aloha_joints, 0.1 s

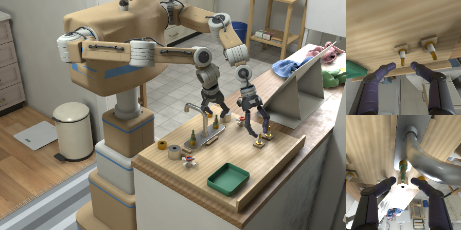R joints 98 -12 -108 49 -58 31 -27, 449 70 110, -6 40 -91, -99 -14 0, 32, tips 0 -24 146, 0 25 146. L joints 94 1 -115 47 -47 1 37, 635 99 86, 51 -15 -85, 28 96 0, 32, tips 0 25 146, 0 -24 147. Torso joints 546. Base. Camera 1218 -1111 960, -55 65 -52, 76 65 0
[1.645, 0.010, -2.010, 0.827, -0.813, 0.009, 0.648, 0.26, 0.000, 0.025, 0.146, 0.000, -0.024, 0.147, 1.715, -0.216, -1.888, 0.847, -1.005, 0.548, -0.477, 0.26, 0.000, -0.024, 0.146, 0.000, 0.025, 0.146, 0.546, 0.000, 0.000, 0.000]

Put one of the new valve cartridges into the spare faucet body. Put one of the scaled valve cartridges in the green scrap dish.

[1.603, 0.001, -2.020, 0.801, -0.780, -0.005, 0.636, 0.19, 0.000, 0.020, 0.146, 0.000, -0.018, 0.147, 1.676, -0.214, -1.902, 0.843, -0.979, 0.522, -0.485, 0.19, 0.000, -0.019, 0.146, 0.000, 0.020, 0.146, 0.546, 0.000, 0.000, 0.000]
